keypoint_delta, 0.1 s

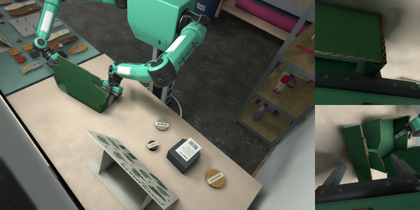R -456 913 960, 65 67 -37, 57 -75 -35, 110. L -185 962 795, -24 87 -42, 86 0 -51, 9. Base. Camera 987, 8 76 64, 99 -11 0

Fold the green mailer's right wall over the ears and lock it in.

R502503498503496498498503501 L500505500495500501503500496 B500500500
